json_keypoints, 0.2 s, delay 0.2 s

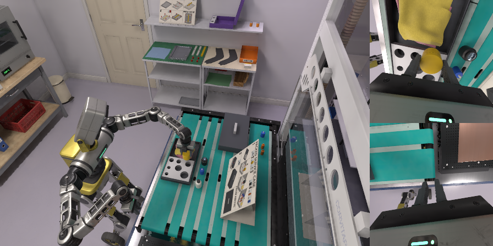R 426 -239 182, 26 0 -97, 17 -98 5, 18. L 556 233 97, 0 1 -100, 100 0 0, 51. Base. Camera 848 -677 1370, -21 67 -71, 96 27 -4
{"right": {"points": [395.3, -238.4, 298.4, 422.8, -220.4, 181.4, 429.1, -257.6, 183.3]}, "left": {"points": [556.2, 232.2, 216.8, 591.4, 233.0, 96.7, 520.2, 233.0, 97.0]}, "base": [0.0, 0.0, 0.000]}

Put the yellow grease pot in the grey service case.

{"right": {"points": [395.1, -238.6, 298.4, 422.6, -220.5, 181.5, 429.0, -257.7, 183.3]}, "left": {"points": [570.0, 135.1, 214.3, 603.0, 135.6, 94.2, 536.7, 135.6, 94.3]}}
